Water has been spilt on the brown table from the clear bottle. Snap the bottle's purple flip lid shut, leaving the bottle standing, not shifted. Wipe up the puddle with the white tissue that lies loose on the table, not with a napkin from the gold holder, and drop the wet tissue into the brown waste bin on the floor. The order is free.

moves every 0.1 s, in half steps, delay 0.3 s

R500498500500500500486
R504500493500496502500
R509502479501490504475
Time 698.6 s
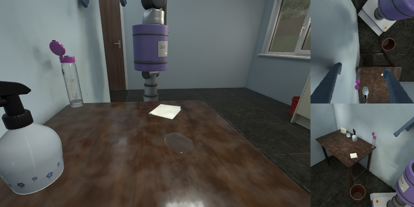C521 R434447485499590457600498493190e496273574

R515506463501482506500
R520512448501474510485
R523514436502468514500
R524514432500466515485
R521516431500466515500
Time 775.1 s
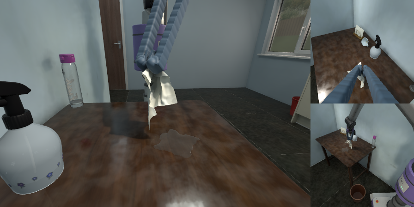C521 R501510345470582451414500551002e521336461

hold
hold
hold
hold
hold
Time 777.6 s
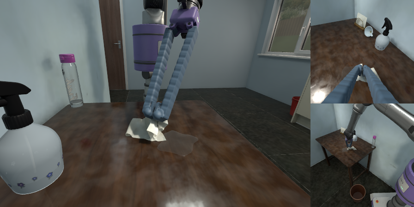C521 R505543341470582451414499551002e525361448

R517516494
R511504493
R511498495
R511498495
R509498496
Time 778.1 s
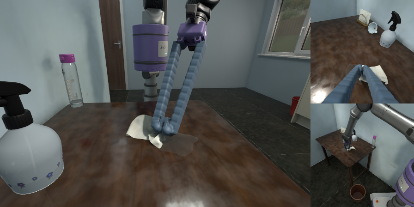C521 R511551338470582451414500551002e530371445

R509498496
R511496495
R511496493
R511496493
R511496495
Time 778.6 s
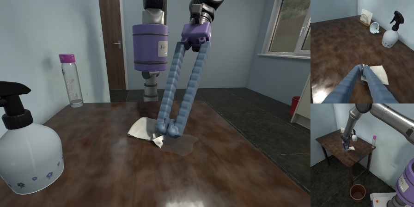C521 R514551336471582451414500551002e531373445

R511496495
R511496495
R509496496
R509496496
R509496496
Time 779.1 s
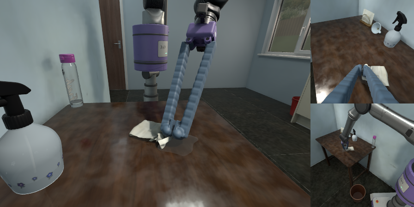C521 R517551334471582451414500551002e534374445

R509496494
R511496493
R511496495
R509496496
R509498496
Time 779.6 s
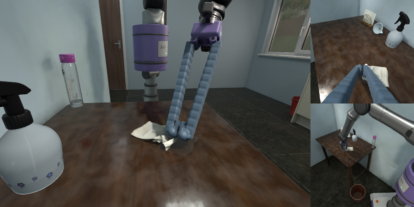C521 R520551333471582451414500551002e535375445

R509498496
R511496495
R511496495
R511496495
R511496495
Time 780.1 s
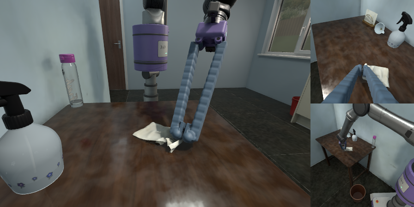C521 R523551331471582451414500551002e537377445

R511496495
R509496494
R509496494
R509496496
R511496495
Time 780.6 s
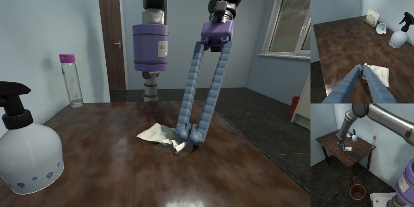C521 R526551330471582451414500551002e539378445

R511496495
R509496496
hold
R500498500
hold
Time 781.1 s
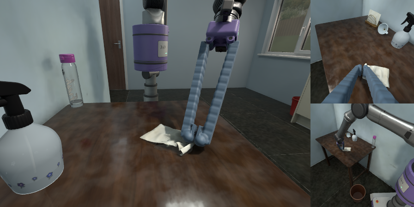C521 R530551328471582451414500551002e541380445

hold
R504496499
R509494496
R511494495
R511492495
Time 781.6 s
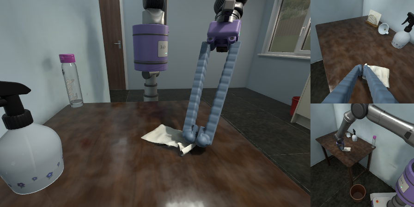C521 R530551327471582451414500551002e541380445

R511490495
R511486495
R511486495
R511484495
R511484493
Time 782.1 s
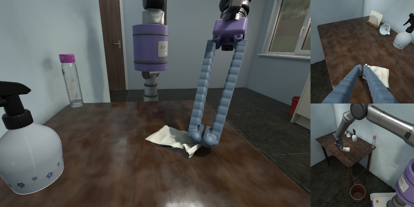C521 R533550326471582451414500551002e542381445

R509484494
R509484496
R509482496
R509482496
R509482496
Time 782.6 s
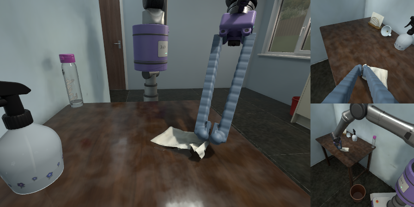C521 R536547324471582451414500551002e544380446

R510482498
R508478498
R507468496
R507454496
R506442499
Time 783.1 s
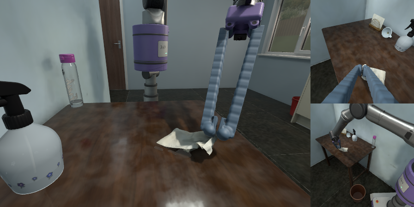C521 R539543323471582451414500551002e545379447

R504438499
R504434499
R504434499
R504432499
R502436500
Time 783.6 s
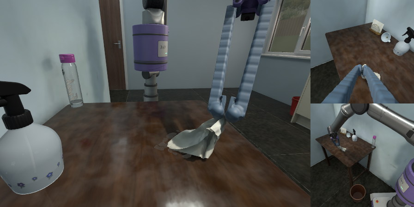C521 R541528322471582450414500551002e545368450

R502442500
R502454500
R500472500
hold
hold
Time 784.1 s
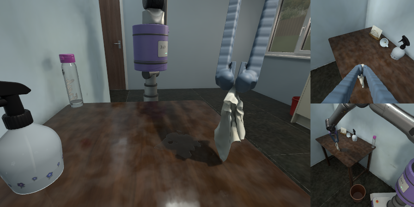C521 R542512321471582450414500551002e544358454

R498496500
hold
hold
hold
hold
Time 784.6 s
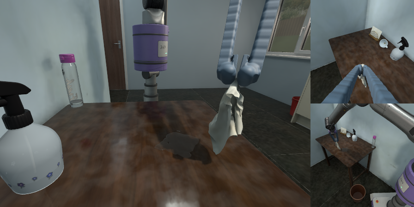C521 R542511321471582451414500551002e544358454

hold
hold
hold
hold
hold
